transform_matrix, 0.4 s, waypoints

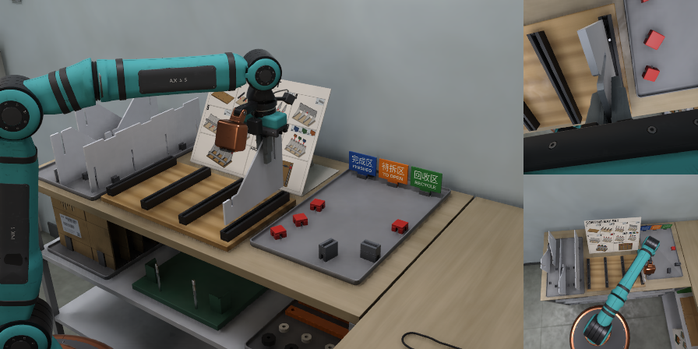R 484 -497 169, 0 1 -100, -18 -98 -1, 5. Base. Camera -789 -1164 827, 79 42 -44, 45 -89 -5
matrix: 0.984 -0.178 0.000 0.484 -0.178 -0.984 0.006 -0.497 -0.001 -0.006 -1.000 0.169; gripper: 0.005
base: 0.000 0.000 0.000

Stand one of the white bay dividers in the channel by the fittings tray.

matrix: 0.980 -0.197 0.002 0.483 -0.197 -0.980 0.001 -0.500 0.002 -0.001 -1.000 0.168; gripper: 0.000
